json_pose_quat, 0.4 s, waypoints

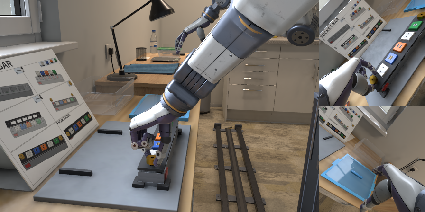R 309 -410 236, 0 0 -100, 100 0 0, 96, tips 15 -12 123, 21 106 124, 4 106 125, -13 107 122, -28 104 102. L 370 235 75, 1 2 -100, -93 36 0, 11, tips 3 -28 124, 27 -64 125, 7 -44 70, -10 -42 62, -22 -41 56. Base. Camera 275 823 368, 13 -95 -28, -99 -14 0
{"right": {"position": [0.309, -0.410, 0.236], "rotation": [0.000, 0.707, 0.707, 0.000], "gripper": 0.096, "thumb": [0.015, -0.012, 0.123], "index": [0.021, 0.106, 0.124], "middle": [0.004, 0.106, 0.125], "ring": [-0.013, 0.107, 0.122], "little": [-0.028, 0.104, 0.102]}, "left": {"position": [0.370, 0.235, 0.075], "rotation": [0.010, -0.565, 0.825, 0.006], "gripper": 0.011, "thumb": [0.003, -0.028, 0.124], "index": [0.027, -0.064, 0.125], "middle": [0.007, -0.044, 0.070], "ring": [-0.010, -0.042, 0.062], "little": [-0.022, -0.041, 0.056]}, "base": [0.000, 0.000, 0.000]}

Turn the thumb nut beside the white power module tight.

{"left": {"position": [0.370, 0.234, 0.075], "gripper": 0.003, "thumb": [0.017, -0.036, 0.122], "index": [0.017, -0.056, 0.123], "middle": [0.006, -0.044, 0.069], "ring": [-0.010, -0.042, 0.061], "little": [-0.021, -0.041, 0.056]}}
